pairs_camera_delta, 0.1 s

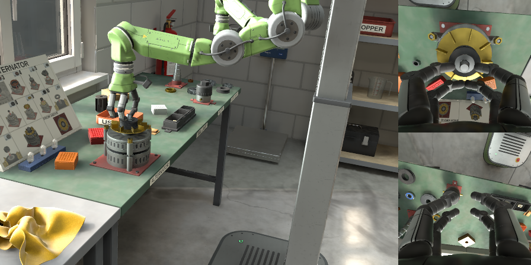R 89 -344 1962, -7 93 36, -9 35 -93, 23, tips 18 -19 146, 18 20 147, -18 19 146, -18 -19 147. L -240 -46 1381, -7 93 35, -28 32 -91, 31, tips 18 23 132, 18 -24 131, -18 -7 131, -18 8 131. Base. Camera 614, 8 -93 -36

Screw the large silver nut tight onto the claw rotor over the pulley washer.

R: position x=+0 y=+0 z=+0 rotation rx=-0.1 ry=+0.0 rz=+0.0 grip=+1 thumb thumb_x=+0 thumb_y=+0 thumb_z=+0 index index_x=+0 index_y=+0 index_z=+0 middle middle_x=+0 middle_y=-1 middle_z=+0 ring ring_x=+0 ring_y=+0 ring_z=+0 | L: position x=+0 y=+0 z=+0 grip=+13 thumb thumb_x=+0 thumb_y=+7 thumb_z=+0 index index_x=+0 index_y=-10 index_z=+2 middle middle_x=+0 middle_y=-18 middle_z=+0 ring ring_x=+0 ring_y=+18 ring_z=+0 | base forward=+0 left=+0 turn_left=+0.0
